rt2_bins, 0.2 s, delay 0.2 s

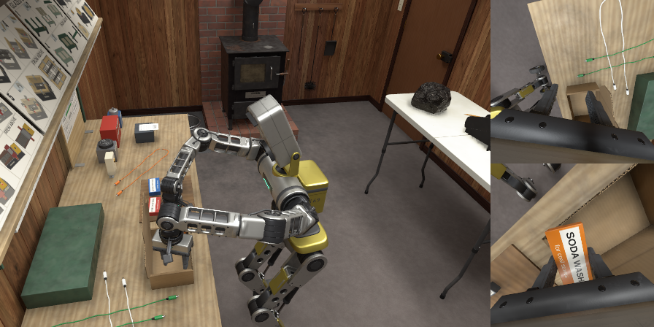R 493 -30 120, -1 0 -100, 47 88 0, 55. L 516 314 291, -2 -6 -100, 89 -45 1, 53. Base. Camera 541 1101 1214, -24 -78 -57, -96 27 3

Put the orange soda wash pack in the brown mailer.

0 135 158 128 128 127 156 152 131 131 124 127 130 153 162 128 128 128
